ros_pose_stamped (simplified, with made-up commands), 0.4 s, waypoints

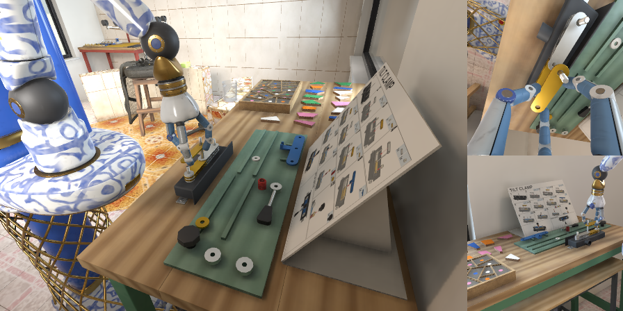R 401 87 945, 12 -1 -99, 99 -5 12, 49, tips 0 -16 147, 34 20 146, -37 20 146. Base. Camera 704 -356 1246, -34 79 -52, 93 36 -6
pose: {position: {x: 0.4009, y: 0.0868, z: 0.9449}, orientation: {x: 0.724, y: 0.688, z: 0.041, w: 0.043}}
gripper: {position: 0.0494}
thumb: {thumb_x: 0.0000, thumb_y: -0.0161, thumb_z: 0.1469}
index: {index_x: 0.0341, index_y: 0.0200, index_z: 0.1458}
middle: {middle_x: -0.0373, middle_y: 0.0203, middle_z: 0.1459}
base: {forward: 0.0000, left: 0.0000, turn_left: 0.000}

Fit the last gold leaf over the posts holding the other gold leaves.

pose: {position: {x: 0.4012, y: 0.0869, z: 0.9276}, orientation: {x: 0.723, y: 0.688, z: 0.041, w: 0.043}}
gripper: {position: 0.0336}
thumb: {thumb_x: -0.0010, thumb_y: -0.0066, thumb_z: 0.1428}
index: {index_x: 0.0351, index_y: 0.0130, index_z: 0.1458}
middle: {middle_x: -0.0313, middle_y: 0.0133, middle_z: 0.1449}
base: {forward: 0.0001, left: -0.0001, turn_left: 0.000}
